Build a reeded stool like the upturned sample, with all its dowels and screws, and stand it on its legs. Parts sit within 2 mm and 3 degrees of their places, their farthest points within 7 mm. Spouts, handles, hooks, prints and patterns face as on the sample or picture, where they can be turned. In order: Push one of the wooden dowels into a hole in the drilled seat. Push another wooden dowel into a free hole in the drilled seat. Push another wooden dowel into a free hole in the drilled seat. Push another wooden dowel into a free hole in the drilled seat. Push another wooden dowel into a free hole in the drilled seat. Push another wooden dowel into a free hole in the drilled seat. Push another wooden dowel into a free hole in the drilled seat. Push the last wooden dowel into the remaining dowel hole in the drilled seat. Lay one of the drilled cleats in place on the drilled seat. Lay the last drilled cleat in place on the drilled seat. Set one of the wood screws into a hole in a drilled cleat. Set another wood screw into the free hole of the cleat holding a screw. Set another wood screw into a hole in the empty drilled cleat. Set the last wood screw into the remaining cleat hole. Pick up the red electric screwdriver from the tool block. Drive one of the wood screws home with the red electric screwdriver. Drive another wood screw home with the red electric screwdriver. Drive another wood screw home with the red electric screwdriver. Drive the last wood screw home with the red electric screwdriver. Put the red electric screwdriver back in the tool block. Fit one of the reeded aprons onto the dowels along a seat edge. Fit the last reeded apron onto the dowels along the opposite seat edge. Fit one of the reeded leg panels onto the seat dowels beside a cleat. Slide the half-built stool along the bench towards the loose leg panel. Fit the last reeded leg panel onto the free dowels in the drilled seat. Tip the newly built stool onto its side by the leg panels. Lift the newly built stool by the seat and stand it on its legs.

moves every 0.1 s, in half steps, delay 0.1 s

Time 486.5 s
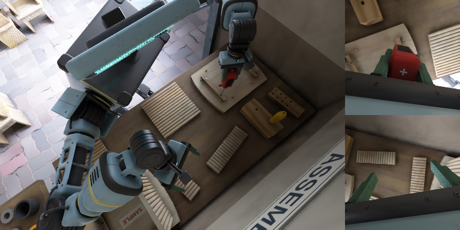C570 R503650254548585479456503410110e418630225 L550669350502598479400500490042e545630438

L500514500
L500516500
hold
L502516499501502502500
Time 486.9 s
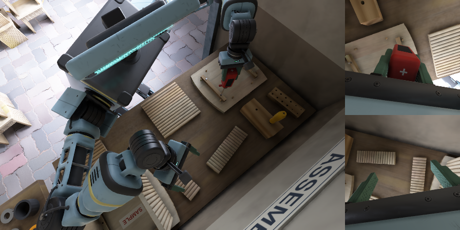C570 R503650254548585479456503410110e418630225 L550670350502598479400500490042e545630438

hold
L500516500
hold
hold
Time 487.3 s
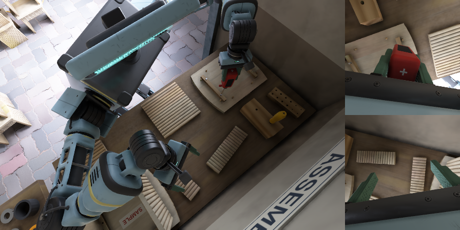C570 R503650254548585479456503410110e418630225 L550670350502598479400500491042e545630438

hold
hold
hold
L500514500
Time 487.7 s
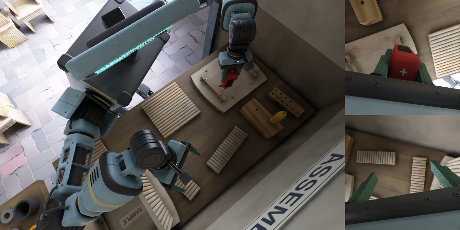C570 R503650254548585479456503410110e418630225 L550670350502598479400500491042e545630438

hold
L500516500
hold
L500518500
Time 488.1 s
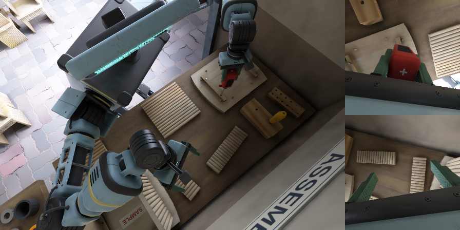C570 R503650254548585479456503410110e418630225 L550670350502598479400500491042e545630438

hold
L500518500
L500520500
hold
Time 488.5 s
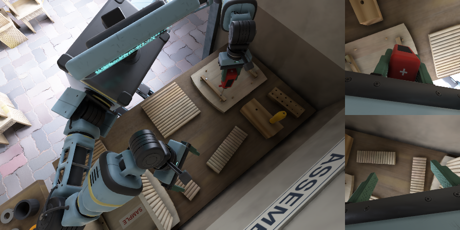C570 R503650254548585479456503410110e418630225 L550671350502598479400500490042e545630438

L500520500
L502520499
L500522500
L500522500
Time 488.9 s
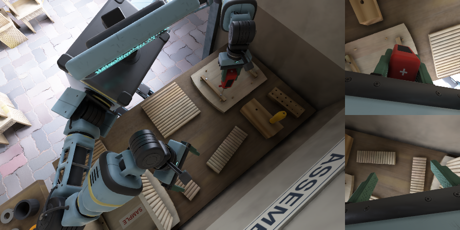C570 R503650254548585479456503410110e418630225 L551671350502598479400500490042e545630438

hold
L502522499
L500524500
L500524500
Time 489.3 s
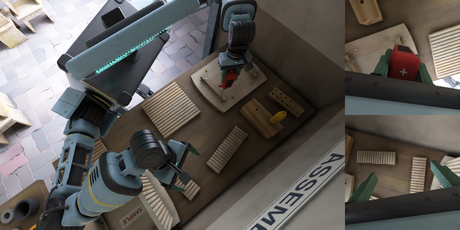C570 R503650254548585479456503410110e418630225 L551671350502598479400500490042e545630438

hold
L502524499
L500524500
L500526500
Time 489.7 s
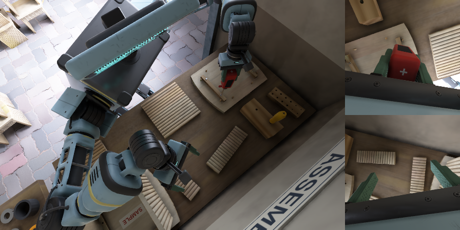C570 R503650254548585479456503410110e418630225 L551671350502598479400500490042e545631438

hold
hold
hold
hold
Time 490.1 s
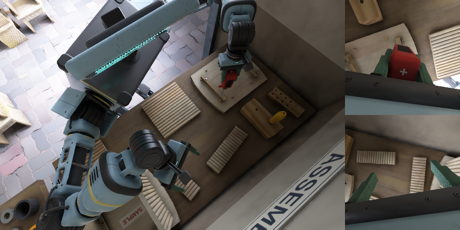C570 R503650254548585479456503410110e418630225 L550672350502598479401500490042e545631438

hold
hold
hold
hold
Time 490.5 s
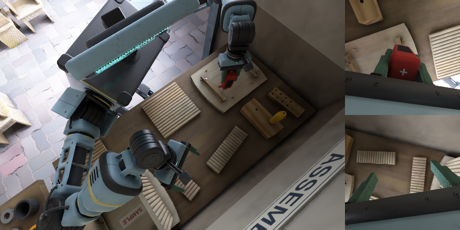C570 R503650254548585479456503410110e418630225 L551672350502598479401500489042e545631438

L500524500
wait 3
L500504500501504502500
L497480502501502502500e496484501
L485452518503498500500
L469434536507496500500
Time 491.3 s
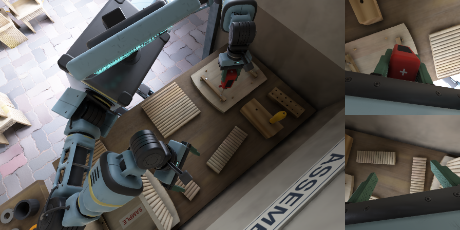C570 R504650254548585479456503410110e418630225 L550670351501598480401499490042e544628439

L454440557507494503500
L446460572502492506500
L445486578498498504500e471504577
L447508571497506500500e469512578
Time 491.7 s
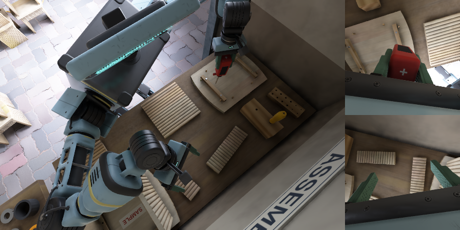C570 R504650254548585479456503410110e418630225 L540659364501598482401498485042e539626451

L458518552495508496500
L471518532497508495500
L487512516499506498500
hold
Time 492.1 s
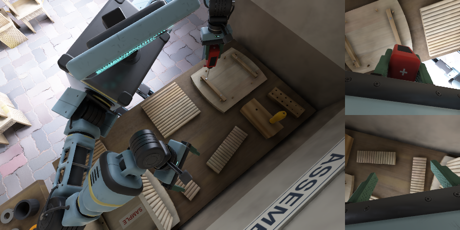C570 R504650254548585479456503410110e418630225 L532663374502598479400500491042e535629460

hold
hold
L500506500
L503514500
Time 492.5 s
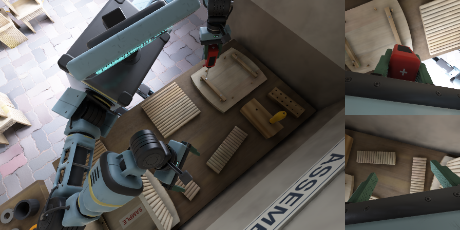C570 R504650254548585479456503410110e418630225 L532663374501598479400500492042e535630460

L503518500
L503516500
L501512502
L500508500
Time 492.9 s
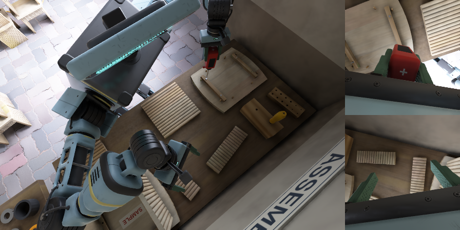C570 R504650254548585479456503410110e418630225 L533667374501598479400499492042e536631461

L500508500
L498508501
L498508501
L498510501
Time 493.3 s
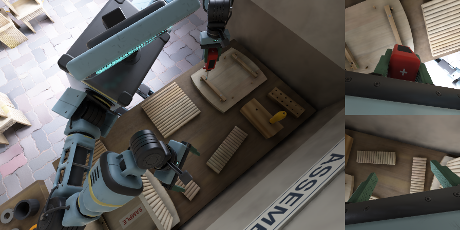C570 R504650254548585479456503410110e418630225 L533669374501598479400500491042e536632461

L498512501500500500500
hold
L500510500
hold
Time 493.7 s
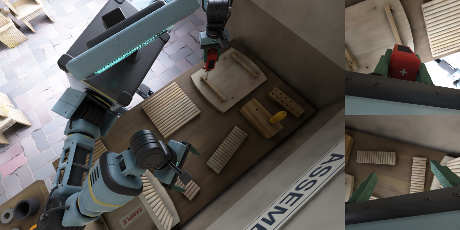C570 R503650254548585479456503410110e418630225 L533669374502598479400500491042e535632462

hold
L500512500
hold
hold
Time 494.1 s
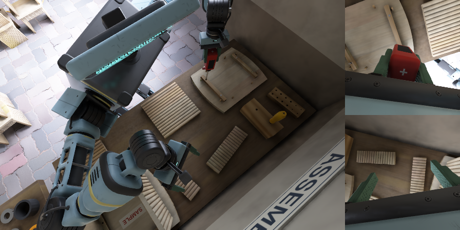C570 R503650254548585479456503410110e418630225 L533669374502598479400500491042e535633462

L503512500
hold
L500514500
L500514500
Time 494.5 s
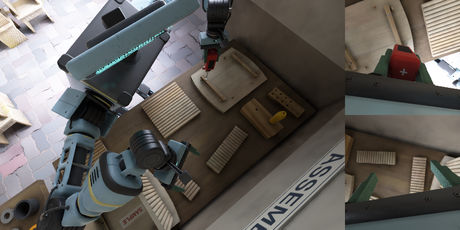C570 R503650254548585479456503410110e418630225 L533669374501598479400499491042e535633462

hold
L502514499
hold
L502516499
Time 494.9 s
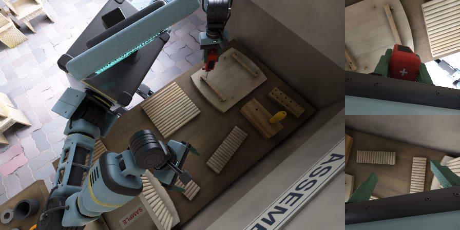C570 R503650254548585479456503410110e418630225 L533670374502598479400500491042e536633462

hold
L501514502
hold
hold
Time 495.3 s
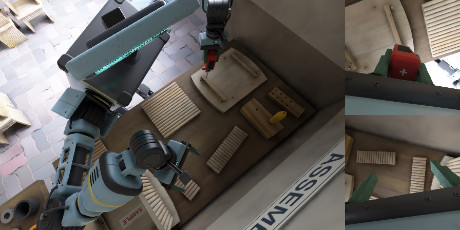C570 R503650254548585479456503410110e418630225 L533670374502598479400500491042e535633462

hold
hold
L502512499
L502514499
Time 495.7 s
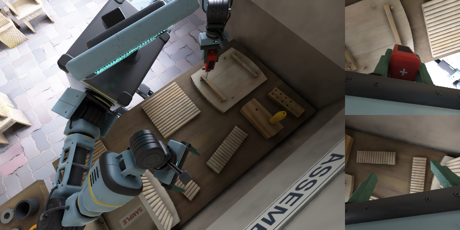C570 R503650254548585479456503410110e418630225 L533670374502598479400500491042e536633462

hold
L500516500
hold
hold
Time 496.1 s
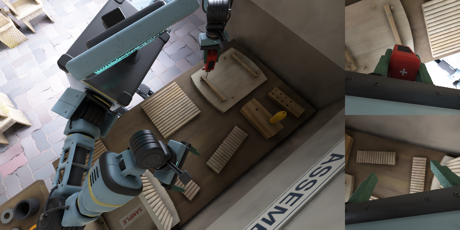C570 R503650254548585479456503410110e418630225 L533670374502598479400500491042e536633462

L503518500
hold
hold
L500518500
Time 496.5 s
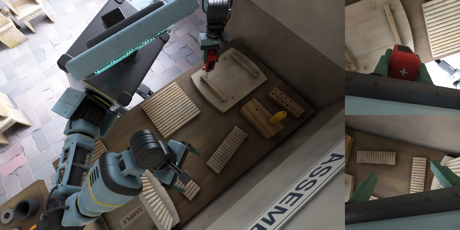C570 R503650254548585479456503410110e418630225 L533671374502598479400500491042e536633462

L500520500
hold
L503520500
L503520500
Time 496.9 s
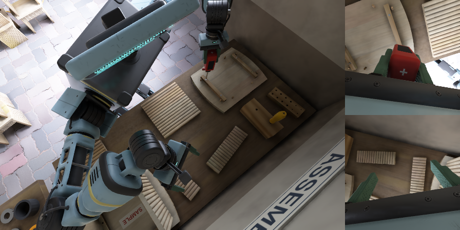C570 R503650254548585479456503410110e418630225 L533671374502598479400500490042e536633462

L502522499
hold
L500522500
L501522502
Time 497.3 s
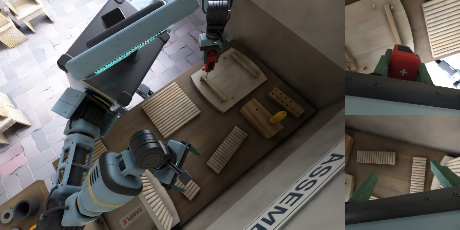C570 R503650254548585479456503410110e418630225 L533671374502598479400500490042e536634462

L503524500
hold
hold
hold
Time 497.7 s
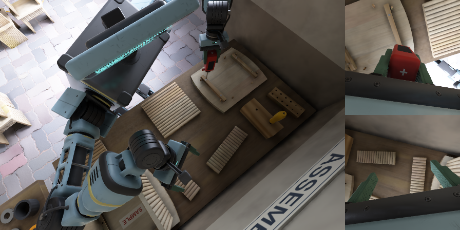C570 R503650254548585479456503410110e418630225 L533672374502598479400500490042e536634462

hold
hold
L500520500
hold
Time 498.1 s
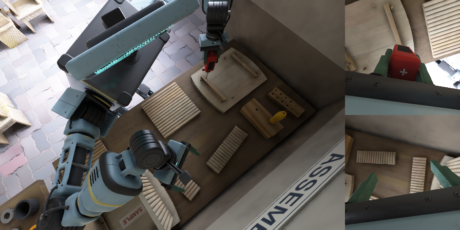C570 R503650254548585479456503410110e418630225 L533672374502598479401500490042e536634462

hold
hold
hold
L501520502
L501522502
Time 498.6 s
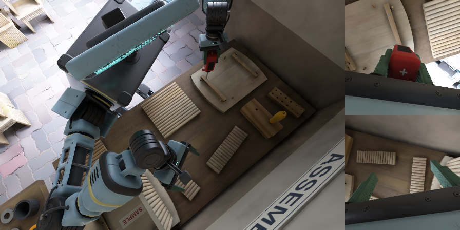C570 R503650254548585479456503410110e418630225 L533672374502598478401500490042e536634462

hold
L502522499
hold
hold
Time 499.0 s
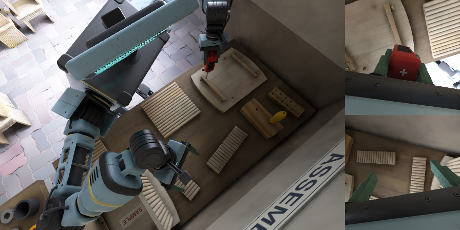C570 R503650254548585479456503410110e418630225 L533672374502598479401500489042e536634462

L500498500500502500500
L503474505500500500500e496486501
L521448519498494501500e486482515
L543434536496490501500
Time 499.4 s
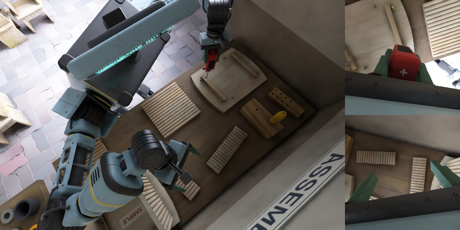C570 R504650254548585479456503410110e418630225 L535667376502598478401499488042e534632463

L560442551492494503500
L576456559491500504500
L584474563492506503500
L586486564494510499500
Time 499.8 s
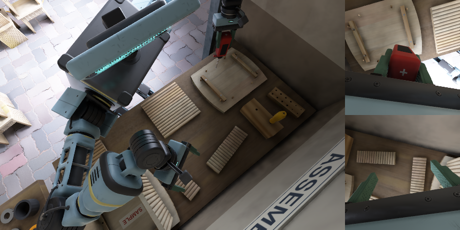C570 R504650254548585479456503410110e418630225 L550657388499596472401495488042e529635471

L588500566499510498500
L588510566503508498500e492508510
L583520562507502495500e496504505
L574524556510500493500e502502499
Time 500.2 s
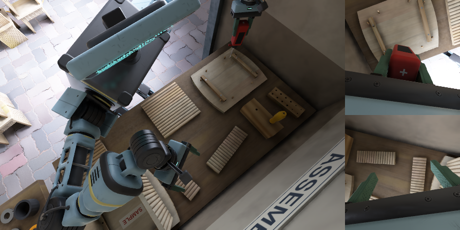C570 R504650254548585479456503410110e418630225 L569659402499596473400497493042e528638474

L555524544511498495500
L539516531508498497500
L520508515
L507502503502500499500
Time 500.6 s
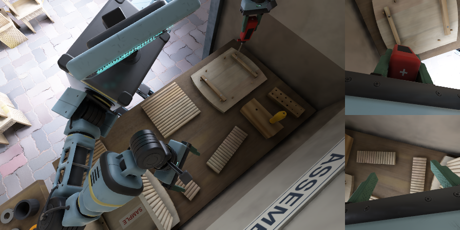C570 R504650254548585479456503410110e418630225 L578663409501598478400499492042e528638473

hold
hold
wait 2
L499506498
L499514496
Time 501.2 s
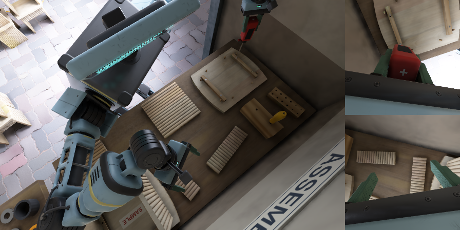C570 R504650254548585479456503410110e418630225 L578663409501598479400500492042e528639473

L499518496
L499516496
L499512498
L500508500
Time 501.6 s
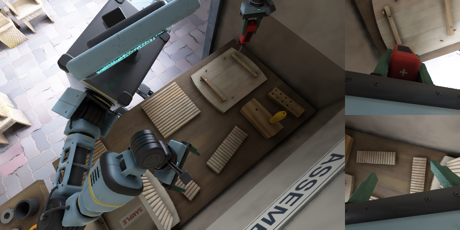C570 R504650254548585479456503410110e418630225 L578667408501598479400499492042e528640474

L500508500
L500508500
L500508500
L500512500500498500500
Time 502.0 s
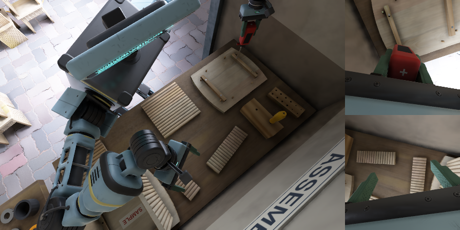C570 R504650254548585479456503410110e418630225 L578669408501598478400500492042e528640474

L500510500
L498510501
L500512500
hold
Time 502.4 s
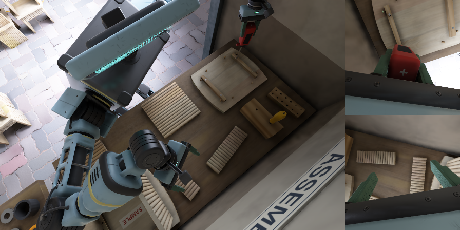C570 R503650254548585479456503410110e418630225 L578669408502598479400500491042e528641474

hold
L500514500
hold
L500514500
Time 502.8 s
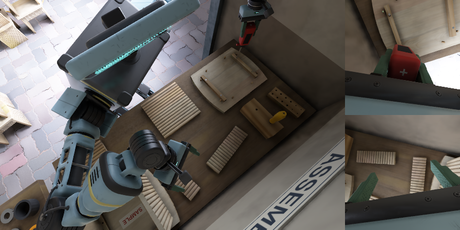C570 R503650254548585479456503410110e418630225 L578670408502598479400500491042e528641474

L502514499
L502516499
hold
L500516500500502500500
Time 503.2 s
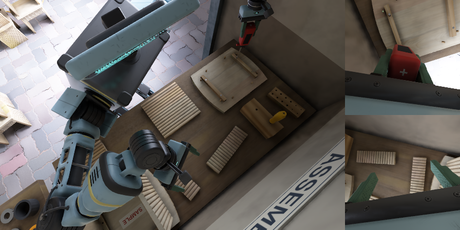C570 R503650254548585479456503410110e418630225 L578670408502598479400500491042e528641474

hold
L503516500
L503518500
hold
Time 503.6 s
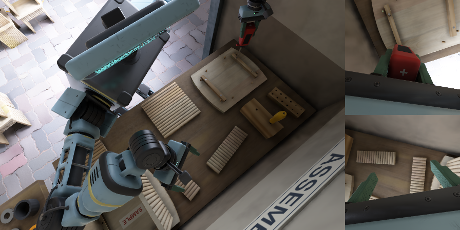C570 R503650254548585479456503410110e418630225 L578670408502598479400500491042e528641474

hold
hold
hold
hold
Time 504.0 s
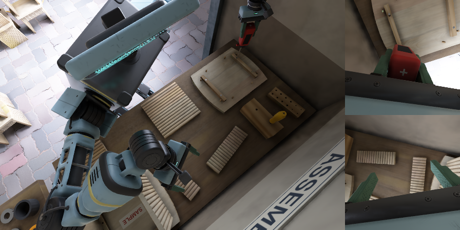C570 R503650254548585479456503410110e418630225 L578670408502598479400500491042e528641474

L500516500
L500518500
hold
L503518500
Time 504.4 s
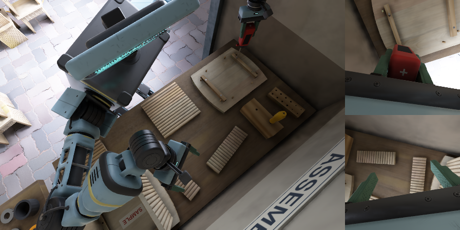C570 R503650254548585479456503410110e418630225 L577671408503598479400501491042e527641475

L503520500
hold
L502520499
L502522499
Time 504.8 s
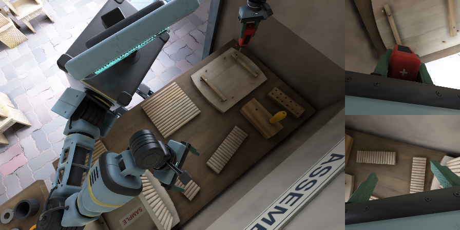C570 R503650254548585479456503410110e418630225 L578671408502598479400500491042e527641474

hold
hold
L503522500
L503522500
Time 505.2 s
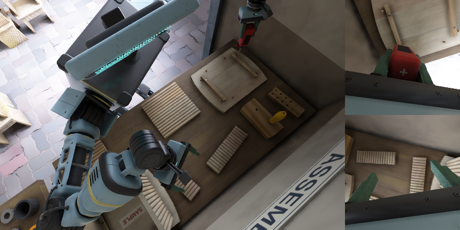C570 R503650254548585479456503410110e418630225 L577671408502598479400500491042e527641474

L503524500
hold
L502524499
L502524499
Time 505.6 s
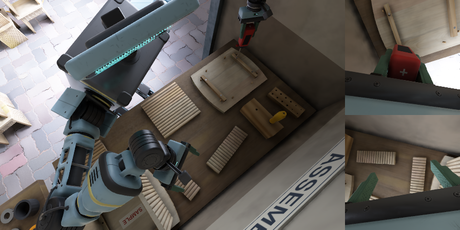C570 R503650254548585479456503410110e418630225 L578671408502598479400500491042e527641475

L503526500
hold
L503526500
hold
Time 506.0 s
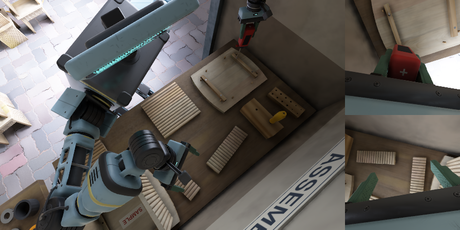C570 R503650254548585479456503410110e418630225 L578672408502598479400500490042e527642475

L502526499
hold
hold
L503524500
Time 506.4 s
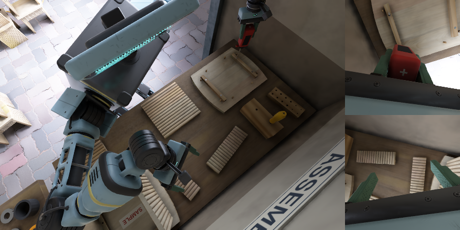C570 R503650254548585479456503410110e418630225 L577672408503598479400501490042e527642475

hold
hold
hold
hold
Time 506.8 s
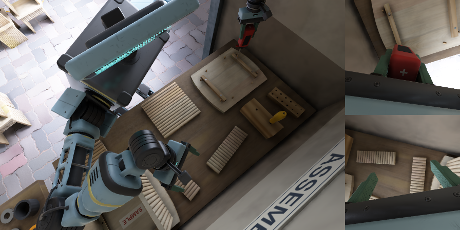C570 R503650254548585479456503410110e418630225 L578672408503598478400500490042e527642475

hold
L502524499
hold
hold
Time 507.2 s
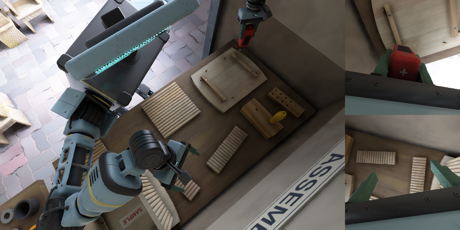C570 R503650254548585479456503410110e418630225 L577672408503598479401501490042e527642475

L503524500
hold
hold
L500502500500502500500
L502478496
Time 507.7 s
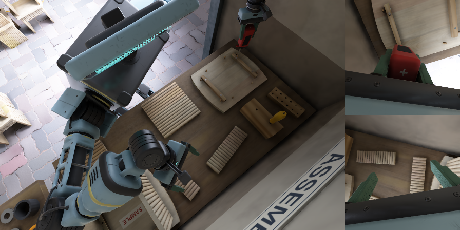C570 R503650254548585479456503410110e418630225 L578672408503598479401500490042e527642475

L513446484500500500500
L526426464e531464457
L540436442e541458437
L554458428500502500500e547462421
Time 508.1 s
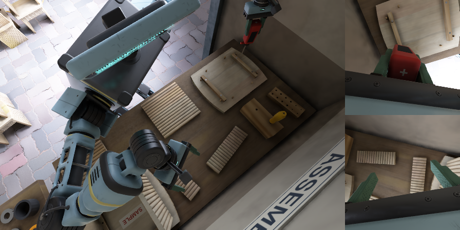C570 R503650254548585479456503410110e418629225 L583660401503598478401500490042e533635466

L559490424e546476416
L555516429500502500500e539492424
L541526447e525504448
L527524466e516506467
